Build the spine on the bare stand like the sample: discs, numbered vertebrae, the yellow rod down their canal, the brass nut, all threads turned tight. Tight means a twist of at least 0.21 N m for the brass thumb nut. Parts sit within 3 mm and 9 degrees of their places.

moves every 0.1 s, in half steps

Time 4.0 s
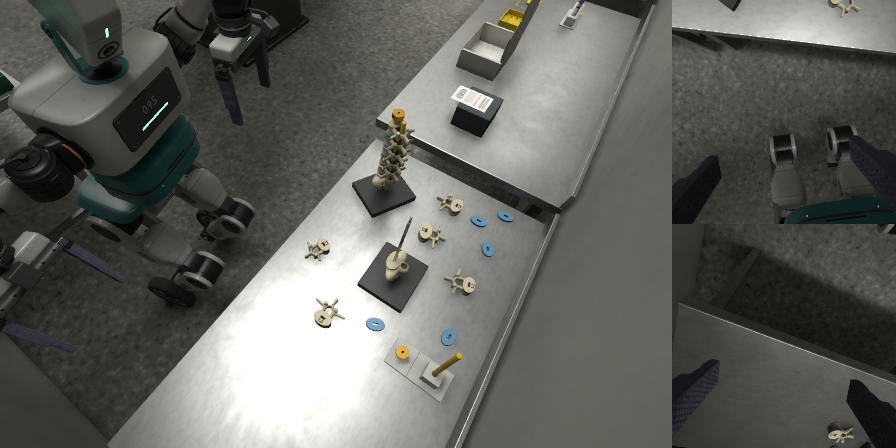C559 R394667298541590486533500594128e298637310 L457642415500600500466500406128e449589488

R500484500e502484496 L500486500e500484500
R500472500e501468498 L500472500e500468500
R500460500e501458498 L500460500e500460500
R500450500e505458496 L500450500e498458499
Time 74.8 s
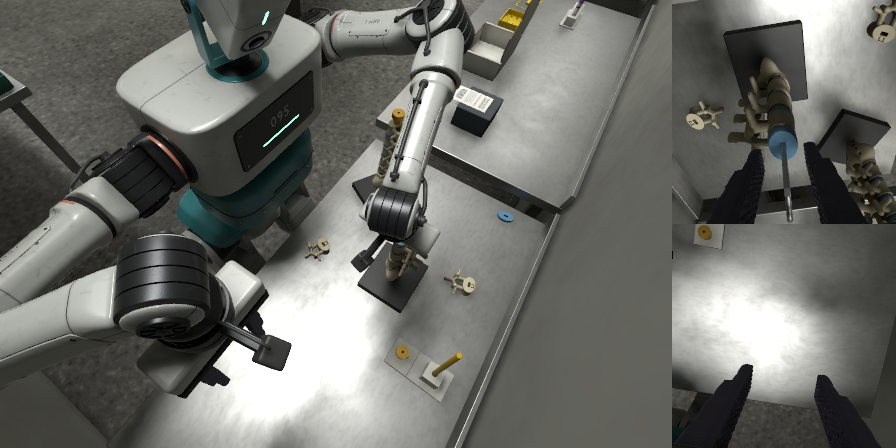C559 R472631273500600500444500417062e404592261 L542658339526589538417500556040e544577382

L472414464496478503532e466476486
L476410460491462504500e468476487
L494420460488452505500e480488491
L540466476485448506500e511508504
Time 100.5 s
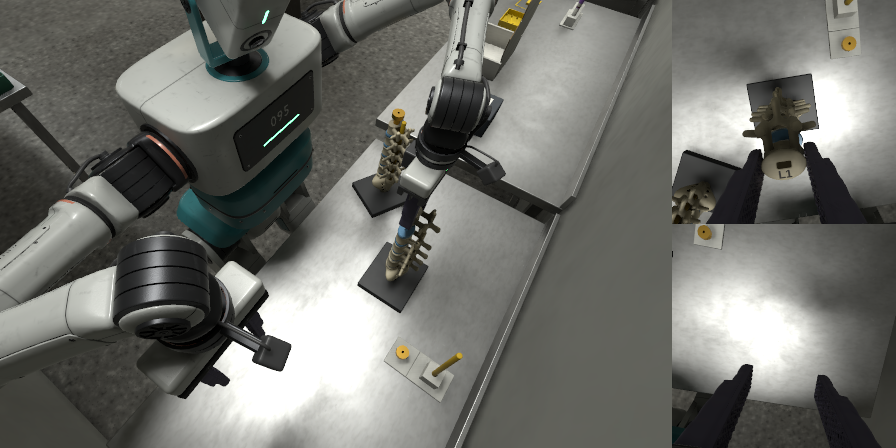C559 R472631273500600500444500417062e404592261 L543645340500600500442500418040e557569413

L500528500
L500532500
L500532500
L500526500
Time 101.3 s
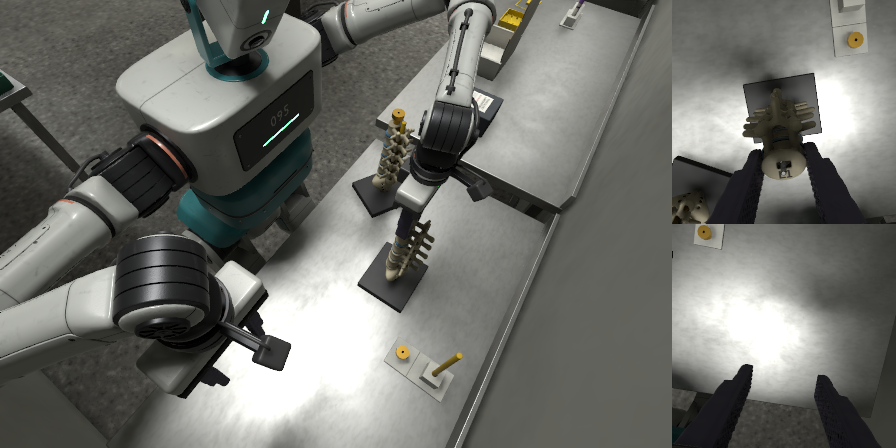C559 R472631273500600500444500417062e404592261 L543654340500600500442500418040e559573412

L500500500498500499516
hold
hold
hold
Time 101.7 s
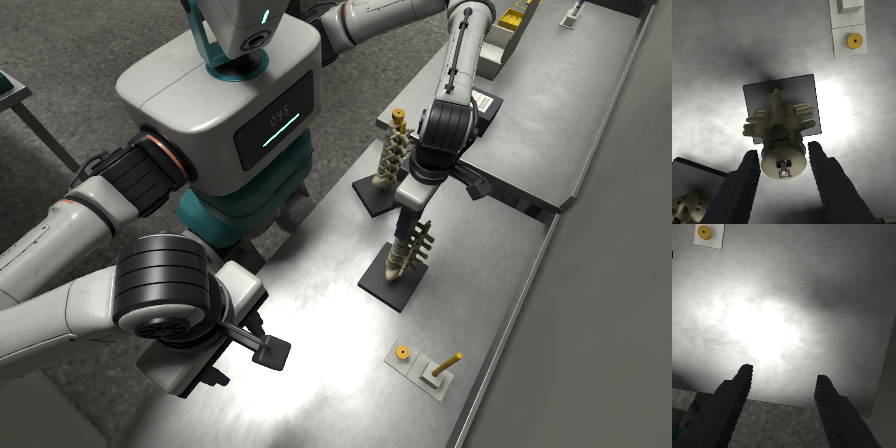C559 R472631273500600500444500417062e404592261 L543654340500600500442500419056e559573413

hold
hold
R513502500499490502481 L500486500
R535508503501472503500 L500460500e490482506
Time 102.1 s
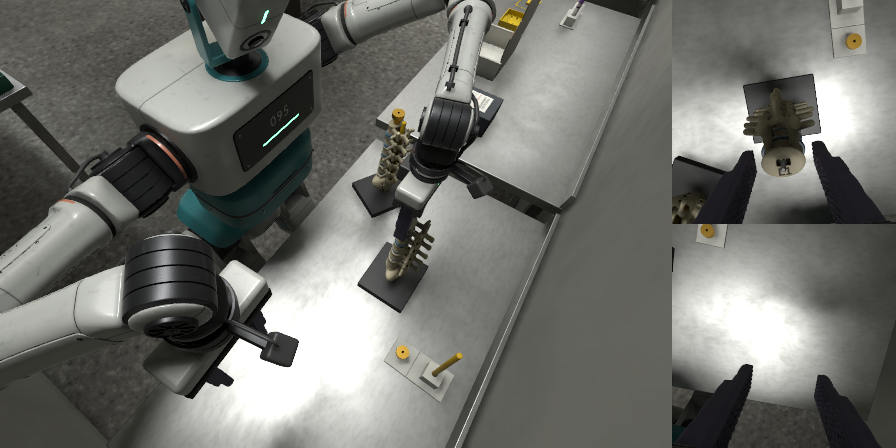C559 R474631273499600500450500414062e405591261 L542652340500600500442500418056e559573413

R560516507503454504500 L501434498498500499500e483470511
R579520509502440505500 L501412498496500495500e478464515
R593522509500430504500 L517414518495500493500e484468537
R602524510500424504500 L543434551494500490500e498480570
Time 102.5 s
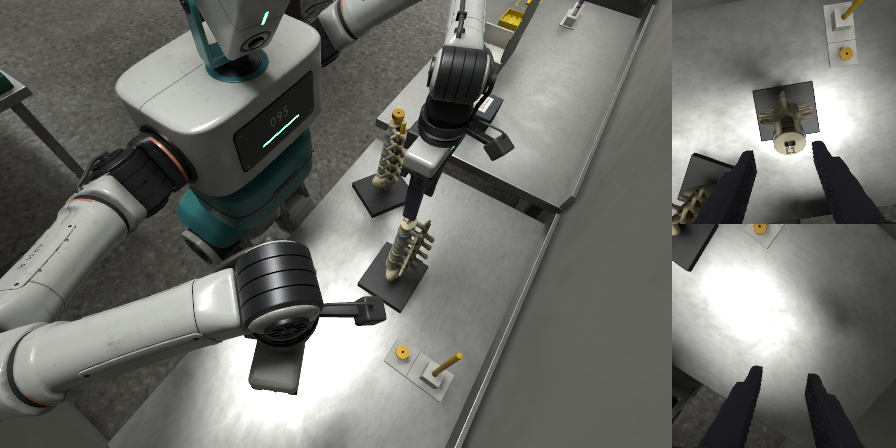C559 R492636275495600500495500400043e422587259 L545634343505600496442500419056e555565418

R606526510499420506500 L564460576492500489500e510496594
R609526509499418506500 L574482586492500489500e513512605
R607526508497418505500 L577494589494498490500e509524605
R608526506495418504500 L575498589494498490500e504532602
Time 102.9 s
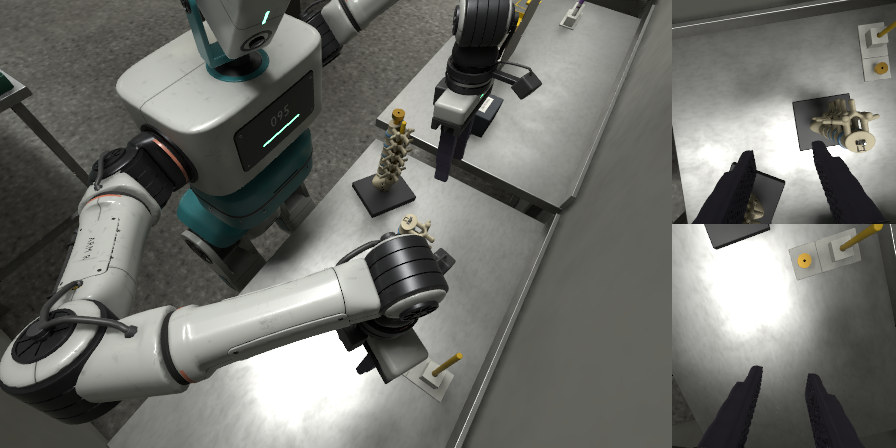C559 R516642277490599494555501416043e447585263 L562630362513599490443499418056e558568441

R610526507494418503500 L569500583494500490500e499534593
R610526507495420502500 L563500573496500491500
R611526506495420502500 L550500559498500492500
R609526505493420501500 L539500546498500495500
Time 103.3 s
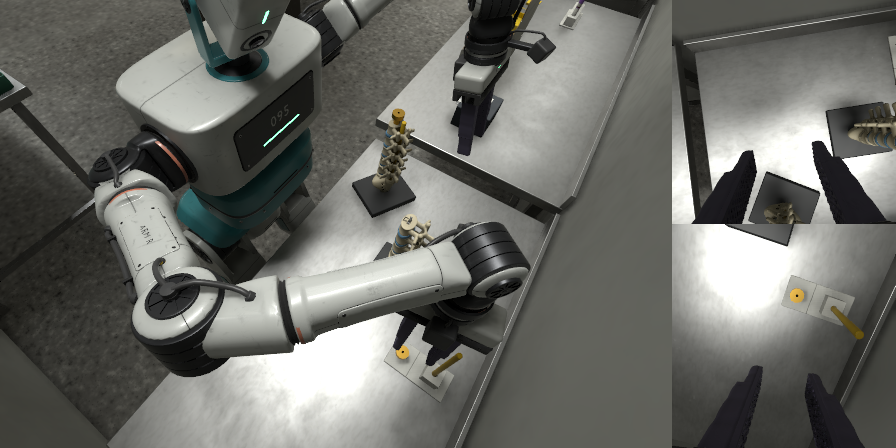C559 R540648278493599486593501464043e469588273 L574630377519597486442499418056e557576459

R602522505491426500500 L525500530497500496500
R591518504494434499500 L509500512499498497500
R573516503495446497500
R558512502495458497500
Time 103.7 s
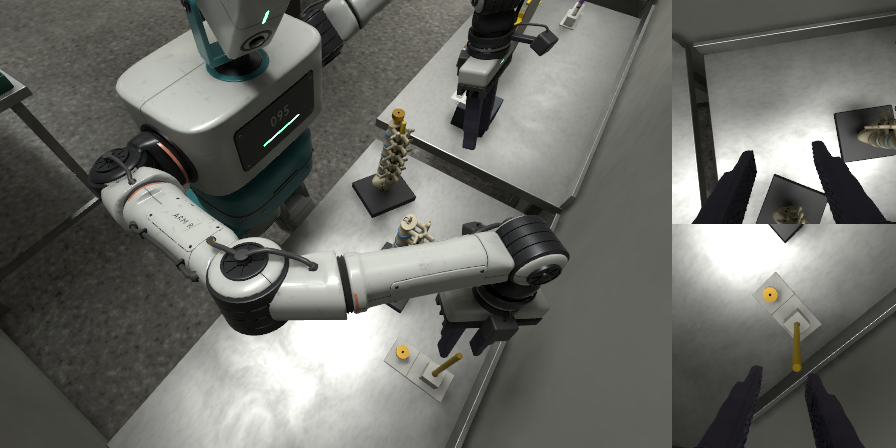C559 R558652279501598480600501510043e482592284 L577630379520597485443499418056e557578463

R538506500496474498500 L500500500
R516502500
R504500497499498497500
hold
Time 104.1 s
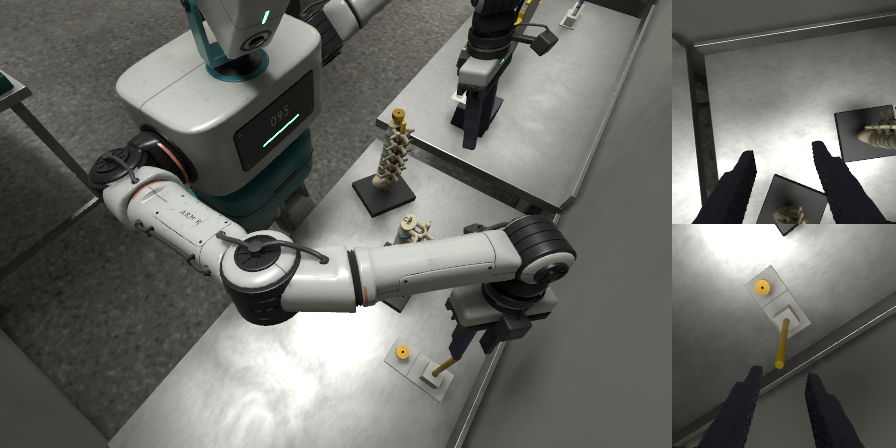C559 R562653279504598479598500518043e485593287 L577630380520597485443500418056e557578463

hold
R501528498
R502554496
R500554496
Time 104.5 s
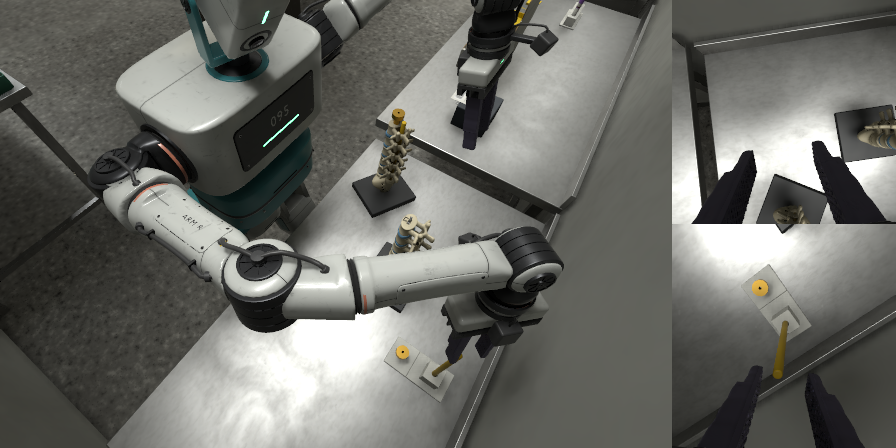C559 R562660279504598479598500518043e485596286 L577631380520597485443500418056e557578463

R500536496500500500460
R499518497500500500460
R500508500500500500460
R500502500500500500460
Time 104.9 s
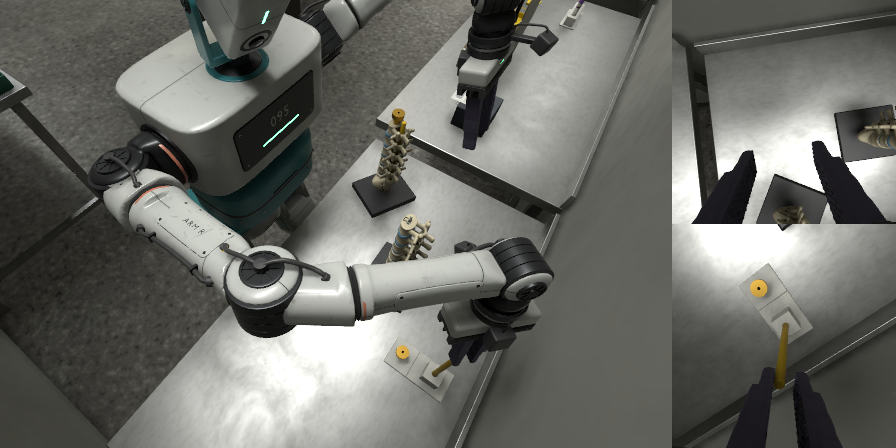C559 R562664278504598479598500518011e485599285 L577630380520597485443500418056e557578463

R500500500500500500480
hold
hold
R500500500
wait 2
R500472500500500500504
R500442500500498500500
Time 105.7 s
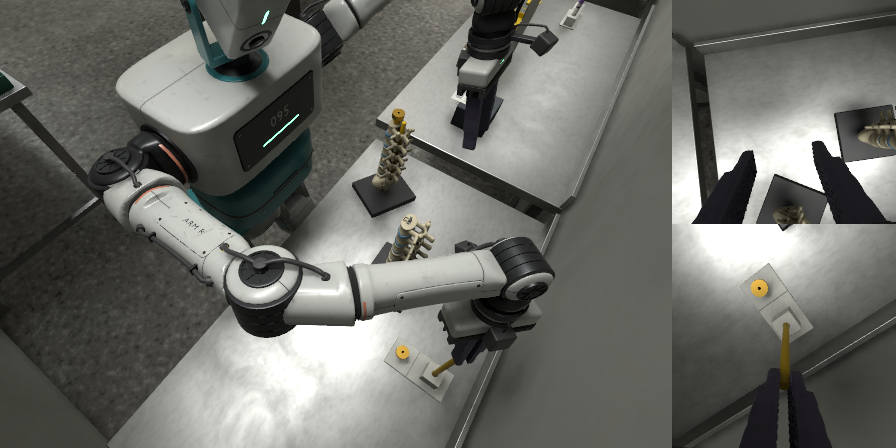C559 R562663278504598479598500518009e485598285 L577631380520597485443500418056e557578463

R499416506500490500500
R498402512500480500500
R497390519500470500500
R495386527500460500500
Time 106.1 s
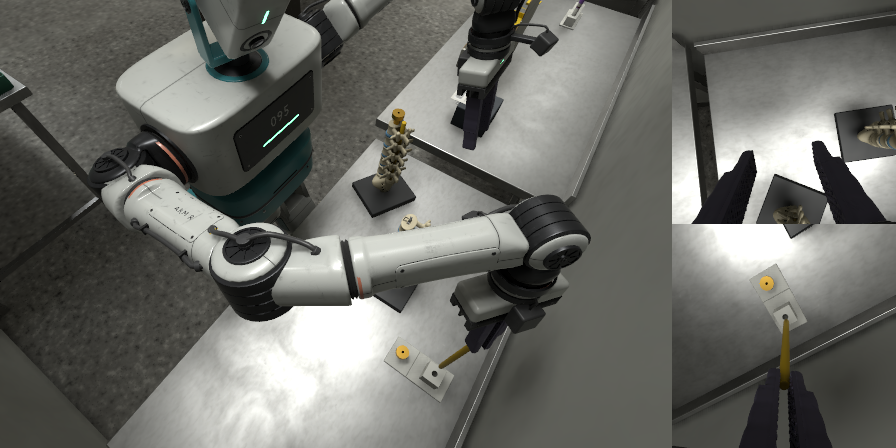C559 R562640281507598480595500532009e484588287 L577631380520597485443500418056e557578463

R494384531500456500500
R493386533499456502500
R493386533499456502500
R493386537500456500500
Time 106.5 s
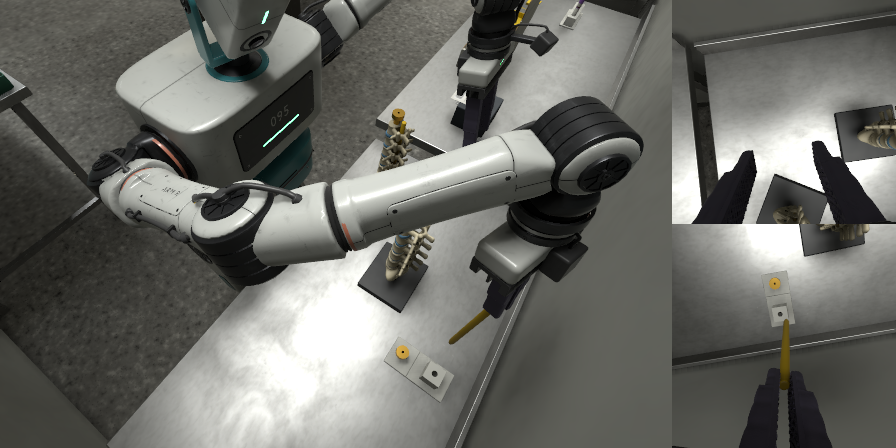C559 R561615288513598483578500562009e482576294 L577631380520597485443500418056e557578463

R491392545500456500500
R487400557500456500500
R480418578500456500500
R475440596499456502500
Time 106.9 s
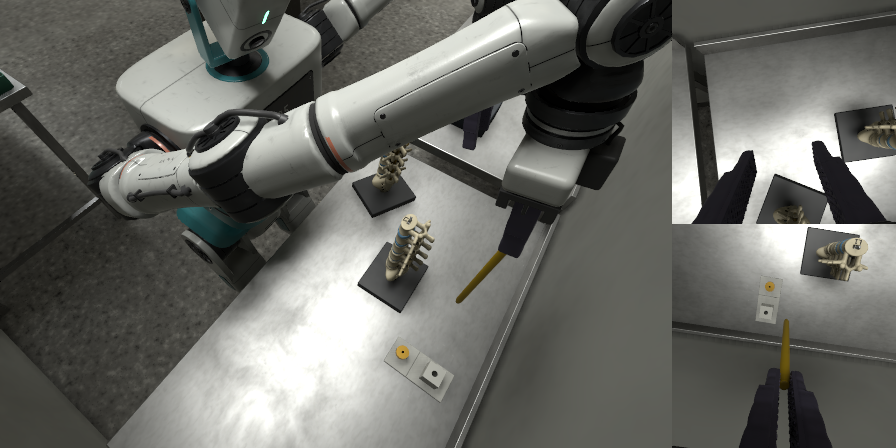C559 R558593301518598489553500585009e482567305 L577631380520597485443500418056e557578463

R471468607499456502500
R472492610500456500500
R473502599502462501500e481484492
R477506588502468501500e483482502
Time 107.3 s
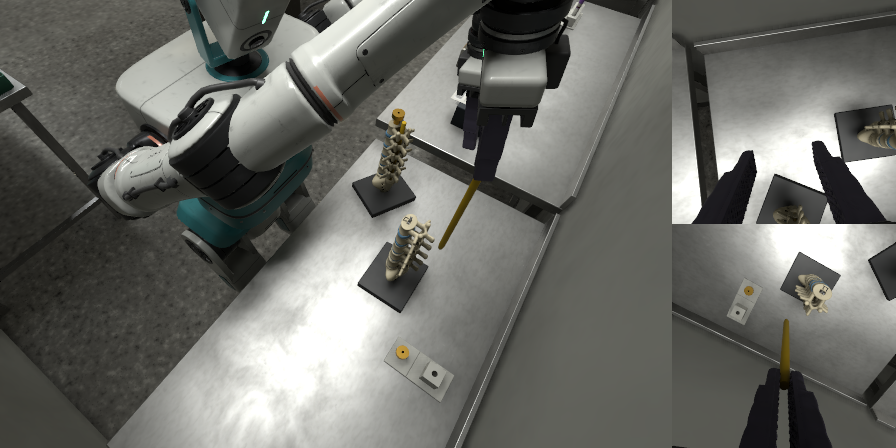C559 R552588325520598494523501597009e478562306 L577630379520597485443500418056e557578463

R481506572502474501500e491490504
R486504551502480501500e496498503
R492502527
R498502508502496501500
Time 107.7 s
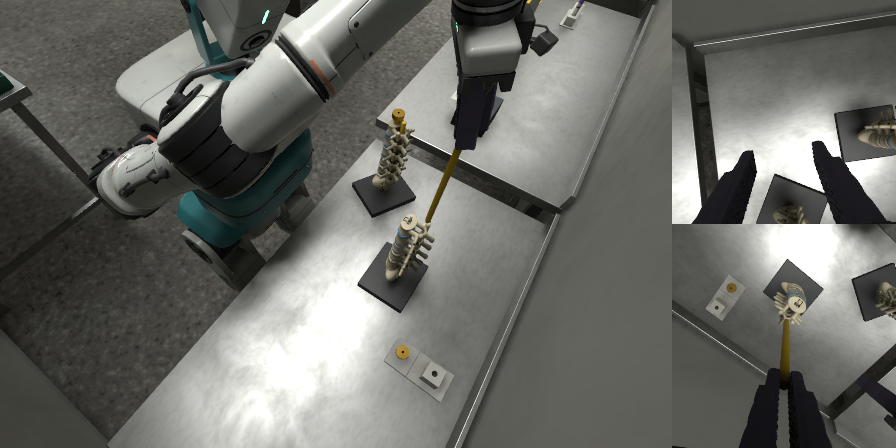C559 R549589336521598498509501600009e477561307 L577631380520597485443500418056e557578463

hold
hold
R501510498
R504520497502502501500
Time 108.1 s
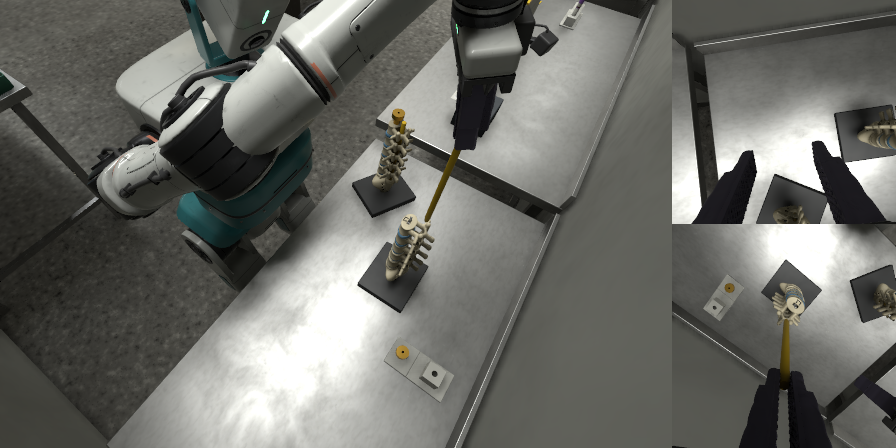C559 R549590337520598498508500600009e478561306 L577630380520597485443500418056e557578463

R504528497
R501534498
R500540500
R500548500
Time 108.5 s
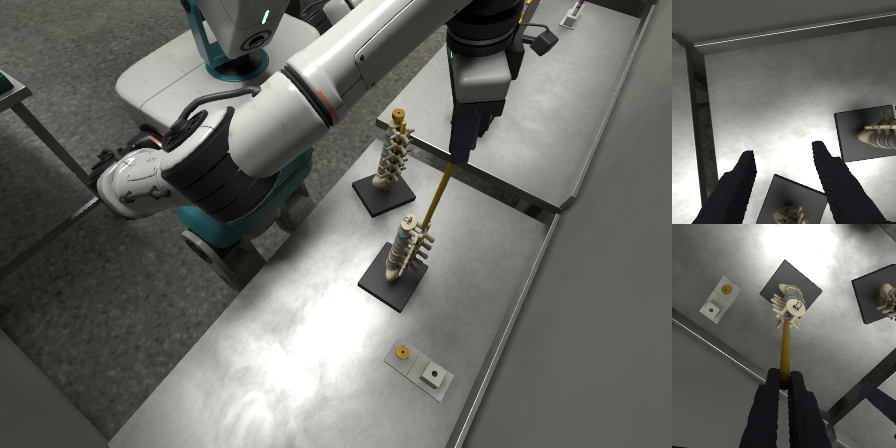C559 R549598336520598499508499600009e478564301 L577630380520597485443500418056e557578463

R500564500
R500576500
R500580500
R500580500
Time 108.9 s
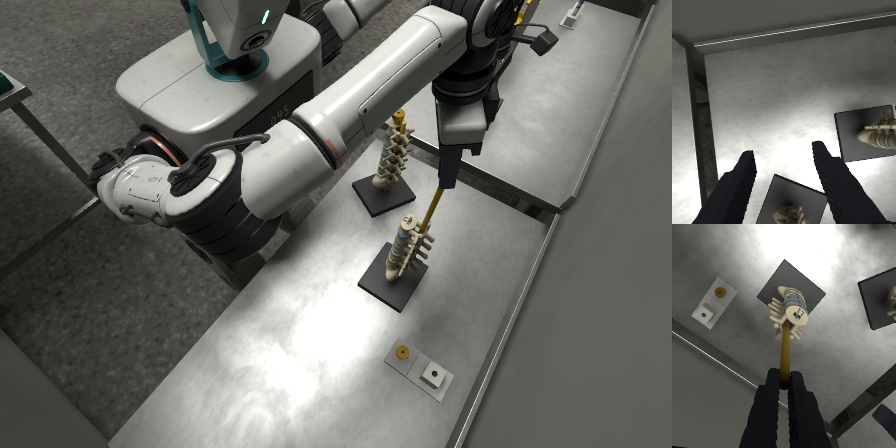C559 R549614336520598499508499600009e479571294 L577630380520597485443500418056e557578463

R500582500e501528473
R500582500
R498580499
R498576499
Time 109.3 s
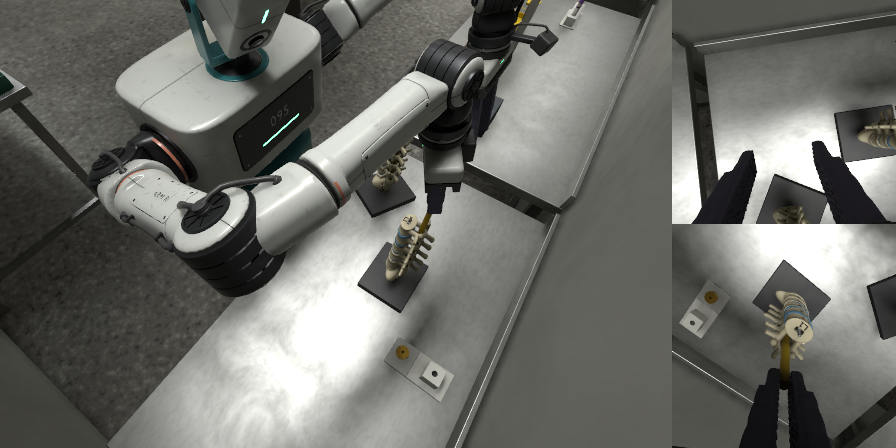C559 R549632336520598499508499600009e479578289 L577630380520597485443500418056e557578463

R500562500
R500548500
R500534500
R500524500
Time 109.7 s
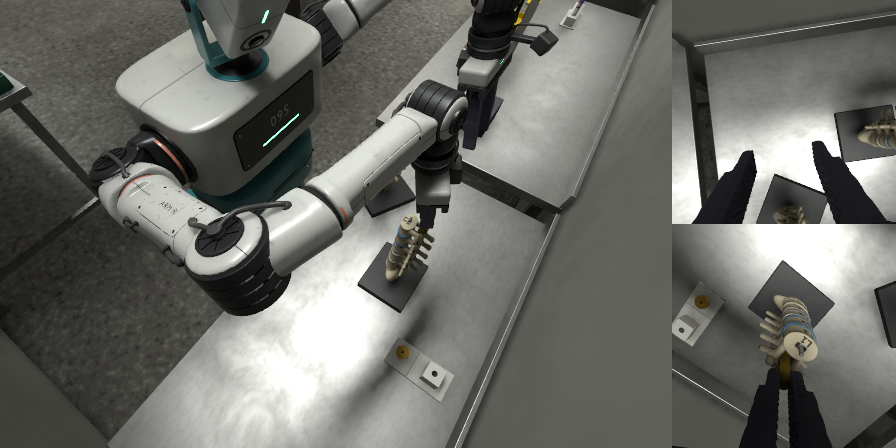C559 R549644336520598499508499600009e480583286 L577631380520597485443500418056e557578463

R500516500
R500512500
R500508500
R500502500
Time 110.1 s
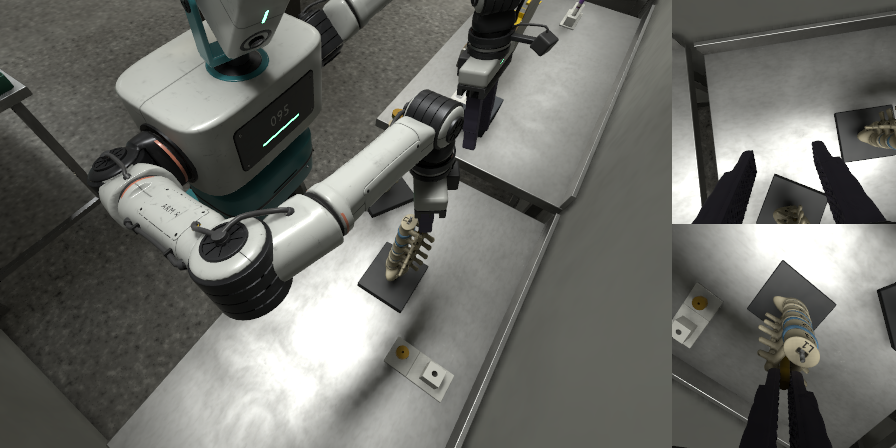C559 R549646336520598499508499600009e481584286 L577630380520597485443500418056e557578463

hold
hold
R500500500500500500510
R500500500500500500509
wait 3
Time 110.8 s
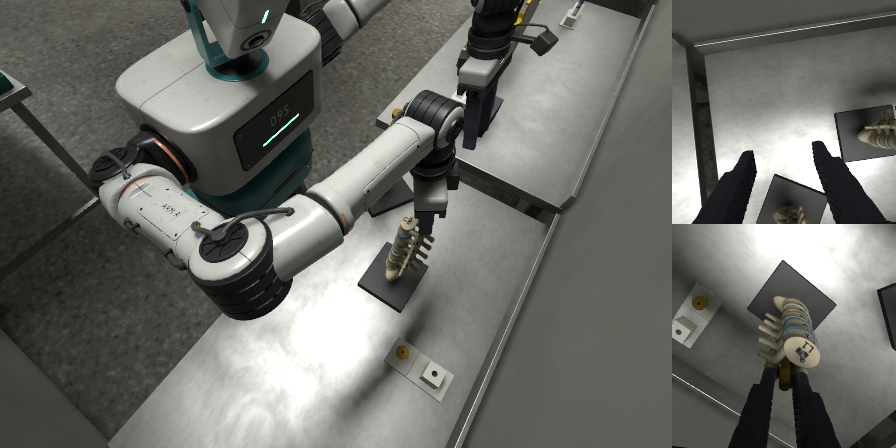C559 R549646336520598499508499600018e481584286 L577630380520597485443500418056e557578463

hold
R501486498 L506498510
R500462496499506502500 L518498530
R499450477498520504500 L531498551
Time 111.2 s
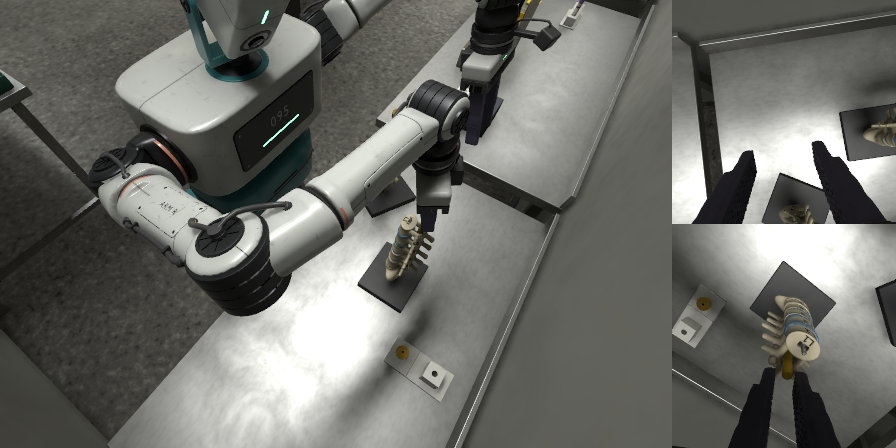C559 R549641335519598498512500599018e480583286 L579630384520597485443500418056e556580466

R497452443500540504500 L541500568e485532549
R496476416502556505539e475482484 L547500576e481536551
R495516404503564506500e478498477 L549500581e480540549
R495554413503566506500 L549502581
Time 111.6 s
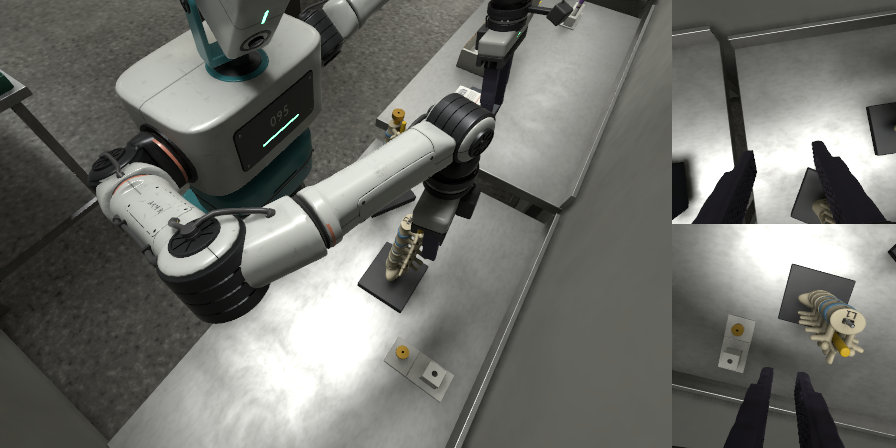C559 R548640317513599493553499585033e476579284 L590630401520597485443499418056e553588477

R495582429503566506500 L543502571
R497598443503568506500 L535500558503500499500
R496604452504568505500 L528500545
R496604457505566503500 L519500528
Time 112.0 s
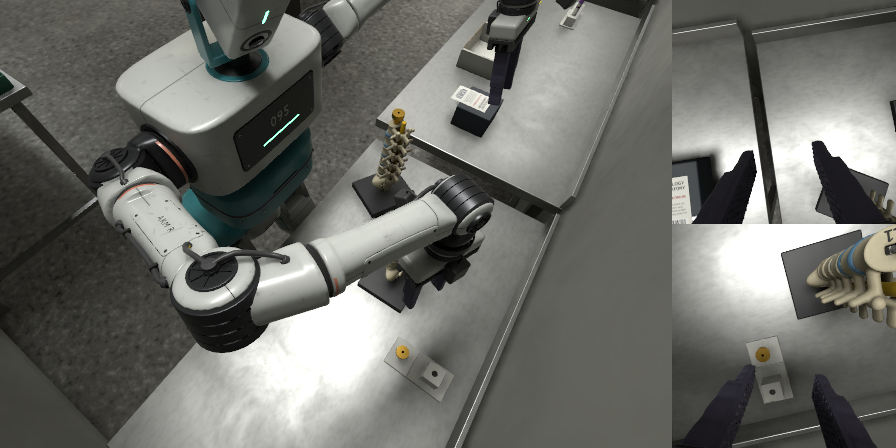C559 R547662305504600492588500547057e476588279 L597630413520597485443499418056e550595483

R496604457506566501500 L508500511
R498604458506566501500
R497602460506566501500
R499594463507560499500e499542490
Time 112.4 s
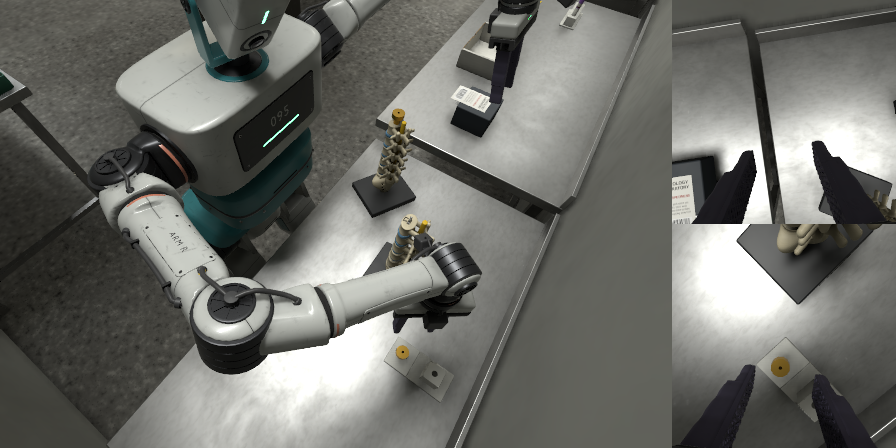C559 R546685295499600497600501498057e477600275 L598630414520597486443500418056e550595483

R499582468505552498500e496538491
R498566474504544497500e498536492
R500550479503534499500e496526495
R500532487503522499500
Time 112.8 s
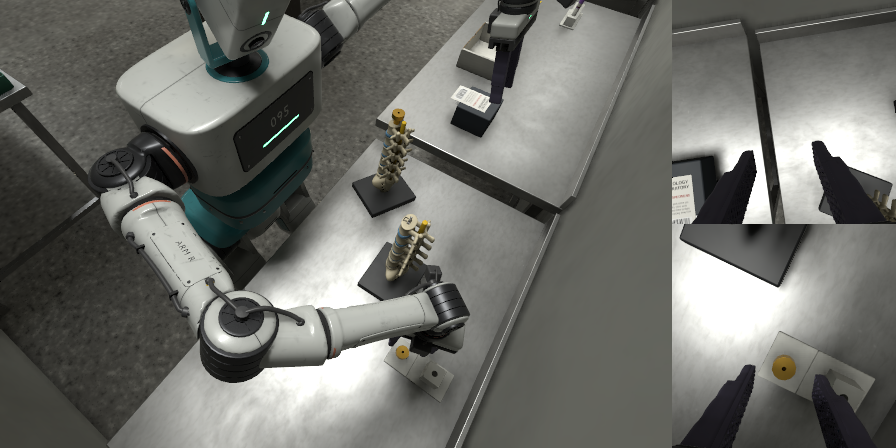C559 R546698290499600500595501468057e476608274 L598630414520597486443500418056e550595483

R500514496
hold
hold
hold
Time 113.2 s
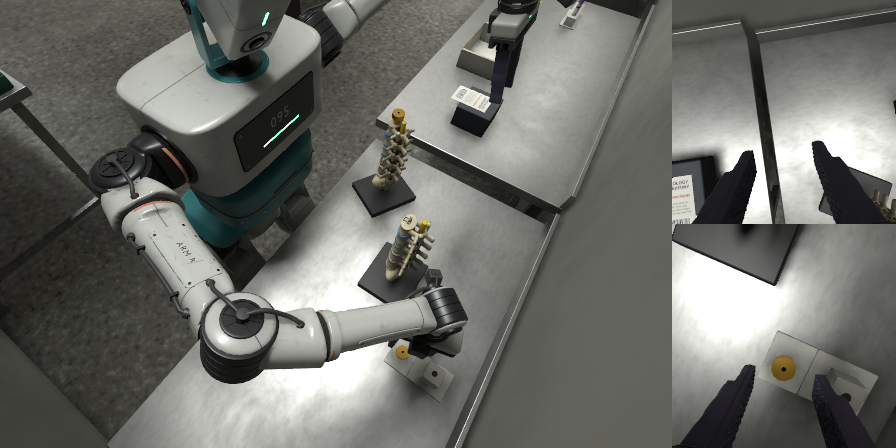C559 R546699290500600500594500466057e476609274 L598630414520597486443500418056e550595483

R501528498
R500554496
R499554497
R501536498498500499460
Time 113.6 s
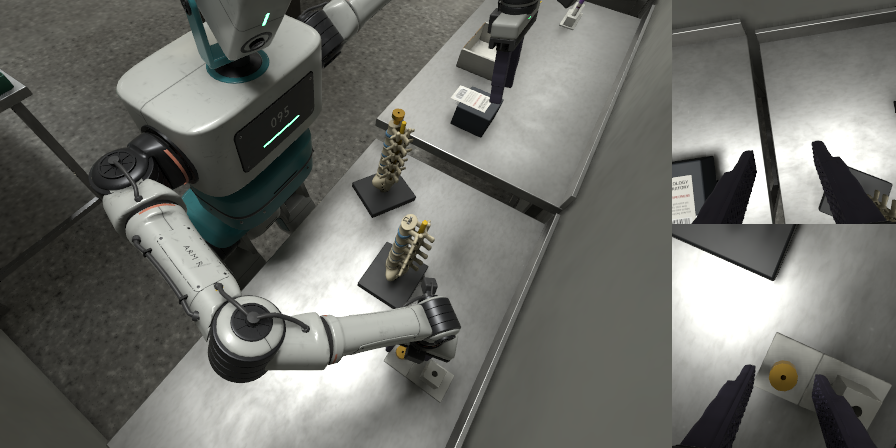C559 R546709289500600500594500466057e477614275 L598630414520597486443500418056e550595483

R502520501498500499460
R500508500500500500460
R500502500500500500460
R500500500501500498471
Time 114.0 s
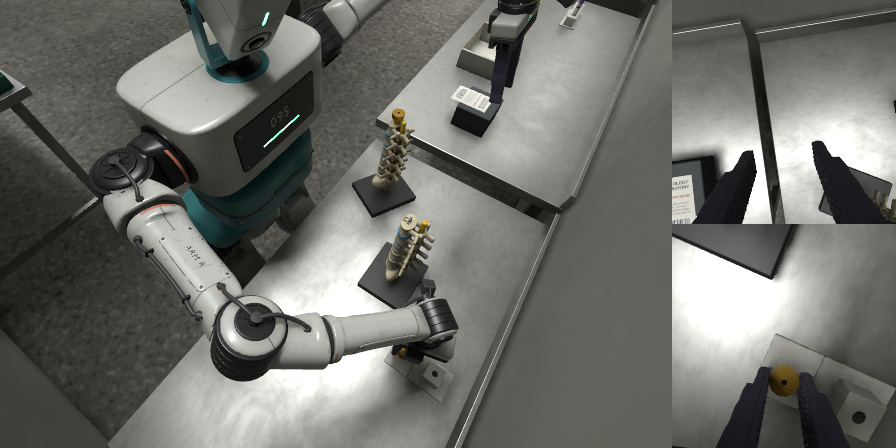C559 R546711289500600500594500466028e478615275 L598630414520597486443500418056e550595483

hold
R500500500500500500500
hold
hold
hold
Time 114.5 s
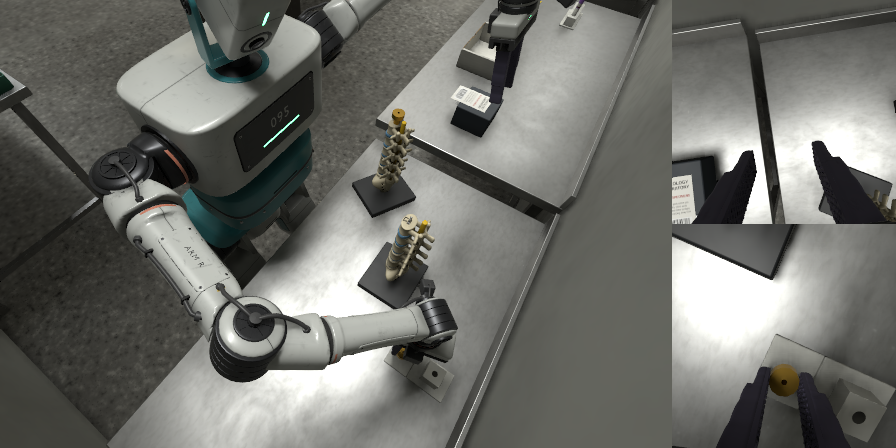C559 R546711289500600500594500466028e477615275 L598630414520597486443500418056e550595483

R500472500500496500500
R502442501500490500500
R508416502500466500500
R514400503500440500500
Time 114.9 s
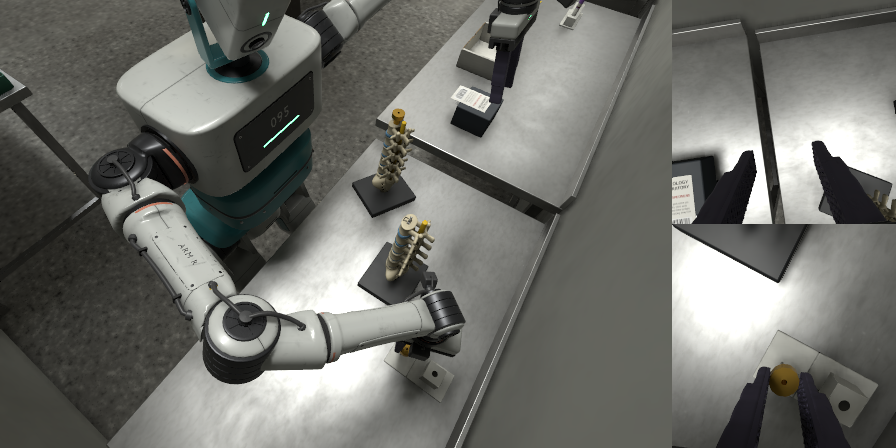C559 R546702289500600500596500473028e476610274 L598630414520597486443500418056e550595483

R520388504499428502500
R524384506499424502500
R523384512500420500500
R515386522500420500500
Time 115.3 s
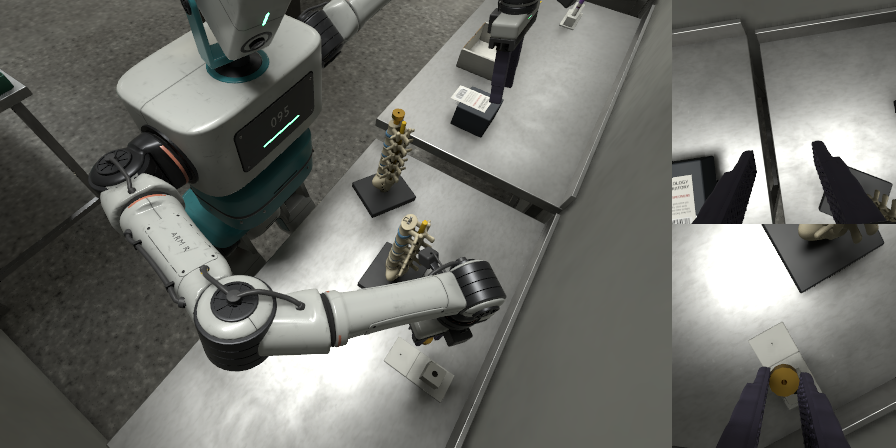C559 R552674291501600500593499536028e478600277 L598630414520597486443500418056e550595483

R499390536499420502500e506448519
R480398553499420502500e493446512
R462412566500420500500e483452502
R448426574500420500500
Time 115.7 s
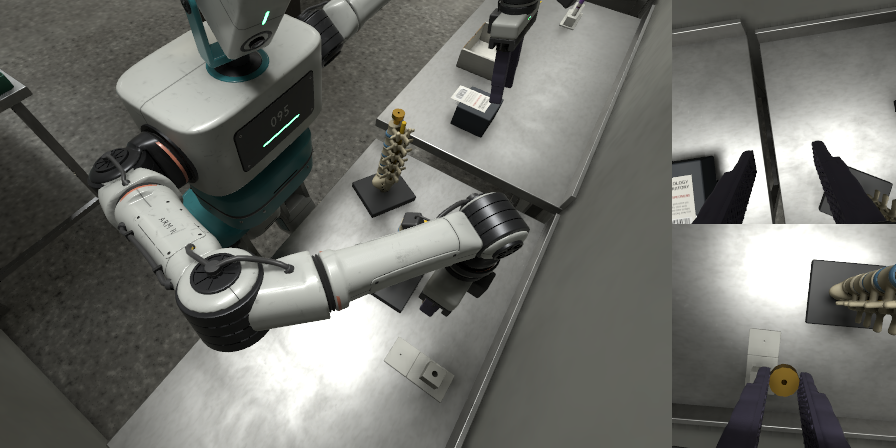C559 R548651302501600499555500583028e476588279 L598631414520597486443500418056e550595483

R442438582501420503500
R442446589501420503500
R459448596502422501500
R480454599502424501500
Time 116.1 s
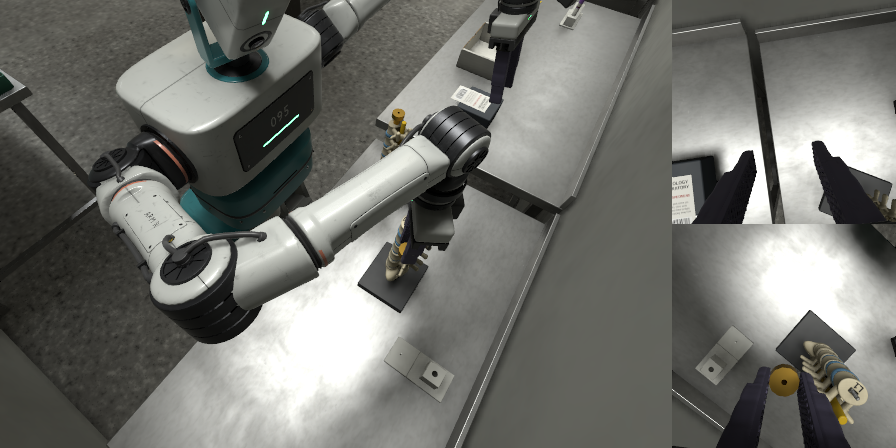C559 R537638322501600500497500600028e475582281 L598630414520597486443500418056e550595483

R509466592501430503500
R536480576499440502500e549490565
R541490559500454500500
R533492541501466498500
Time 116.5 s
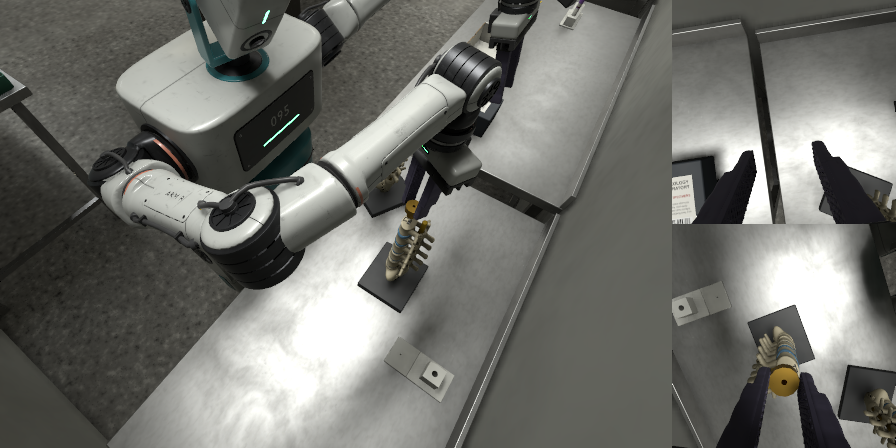C559 R542633339499600499452500588028e484580294 L598630414520597486443500418056e550595483

R518496521501480498500
hold
hold
hold
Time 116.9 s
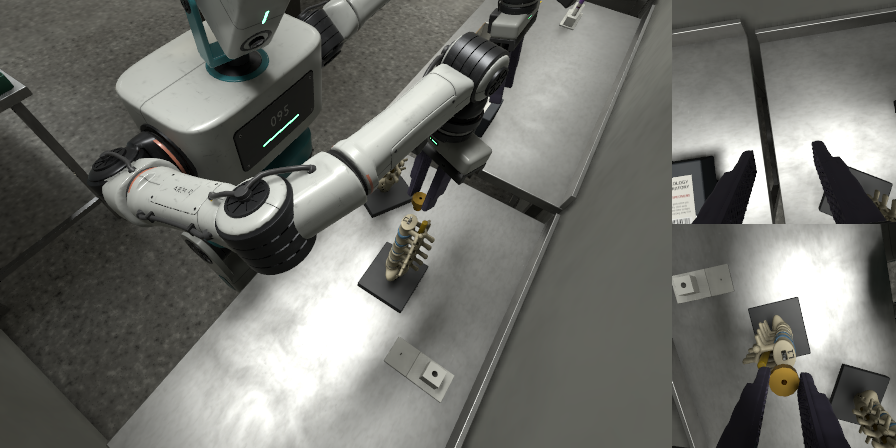C559 R544632341500600500445500583028e486581296 L598630414520597486443500418056e550595483

R496518495
R491536491
R493532492
R497518496
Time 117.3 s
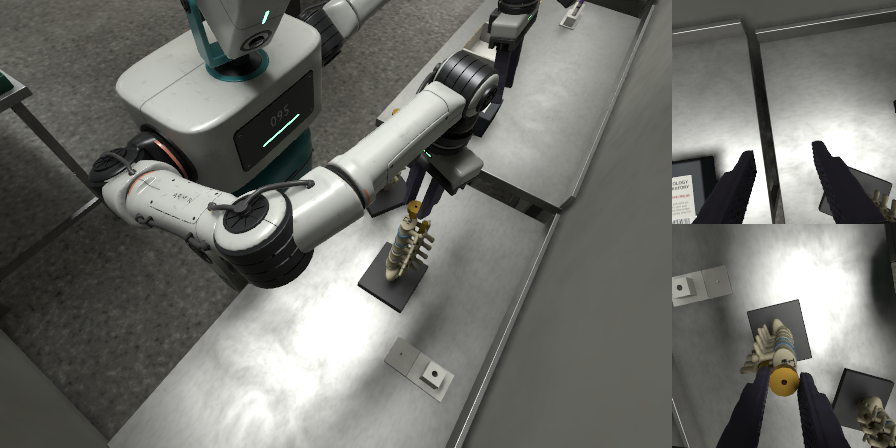C559 R543638340500600500445500584028e486583293 L598630414520597486443500418056e550595483

R500512500
R500512500
R500516500
R500524500
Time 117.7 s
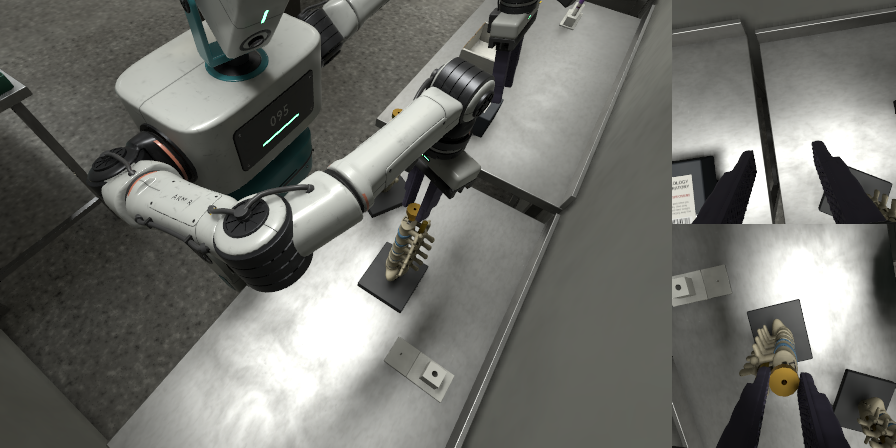C559 R543639340501600500445501584028e486584293 L598630414520597486443500418056e550595483

R500526500
R500528500501508503500
R500528500501550503500
R500526500501594503500e496492500
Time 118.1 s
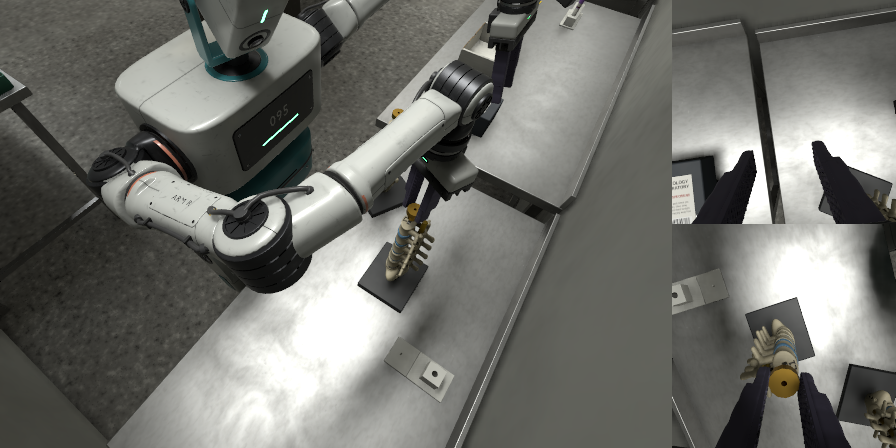C559 R543640340501600500452500588029e486584293 L597630414521597486443500418056e550595483

R501514498500614500500e492482502
R501496498501616498500e491476504
R501496498501616498500
R501496498500616500500
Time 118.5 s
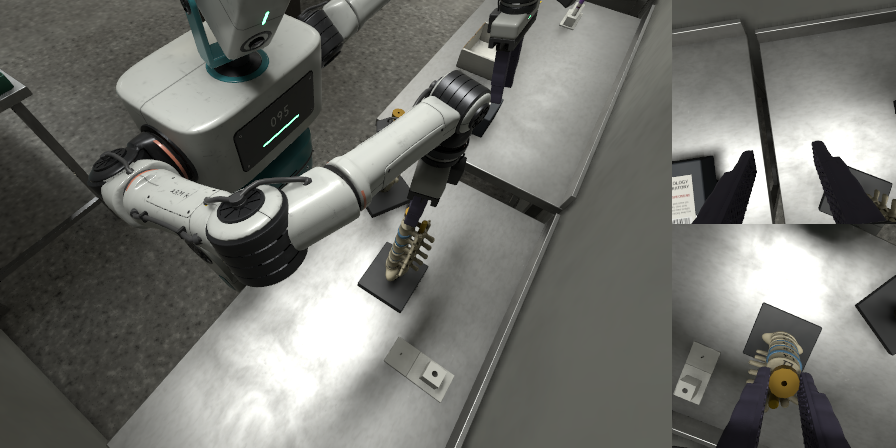C559 R543643340500600500534500594028e484580293 L598630414520597486443500418056e550595483

R501496498500618500500
R501496498498618499500e491474509
R501496498498616499500
R501496498498616499500e489470512
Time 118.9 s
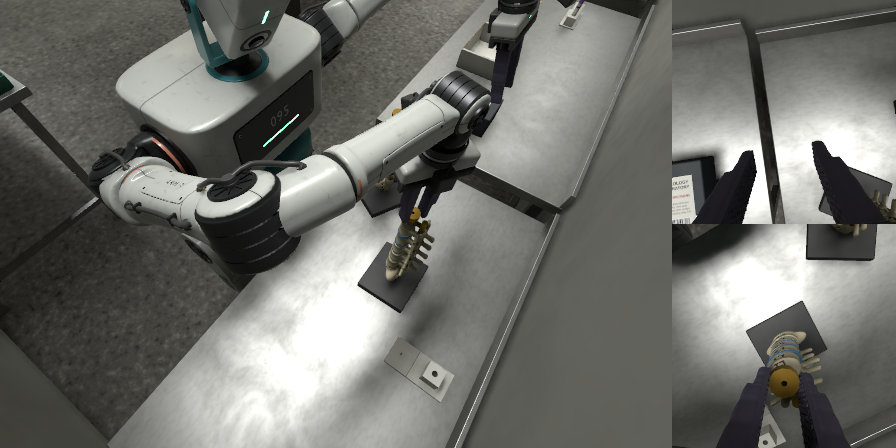C559 R543643340500600500598500522028e483576295 L598630414520597486443500418056e550595483

R501496498498616499500
R501496498498618499500
R501496498500618500500e487468520
R500496500500618500500
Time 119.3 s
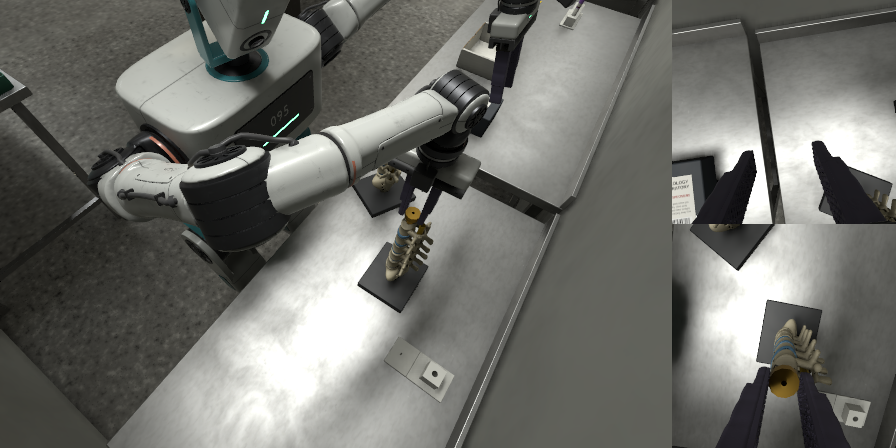C559 R543643340500600500578500438028e480569298 L598630414520597486443500418056e550595483

R501498498500618500500
R501498498500618500500
R501498498500618500500e490470527
R501498498500616500500
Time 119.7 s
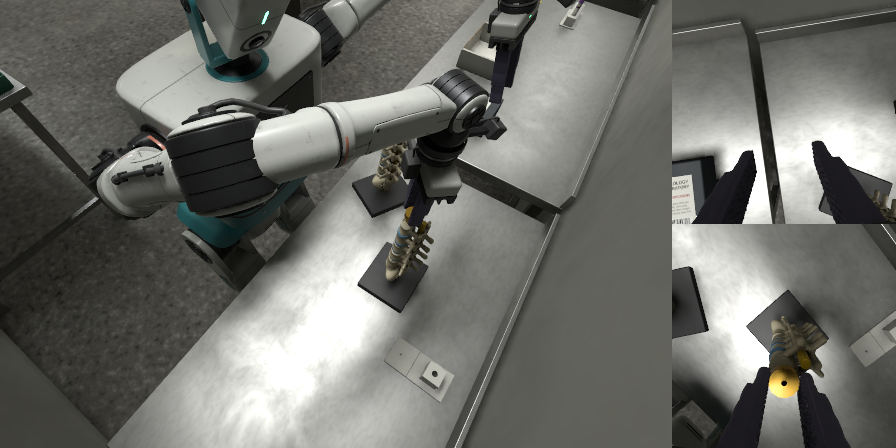C559 R543643340500600500500500400028e478563303 L598630414520597486443500418056e550595483

R501498498500616500500
R501498498500616500500e489472537
R501498498500618500500 L500500500
R501498498500618500500
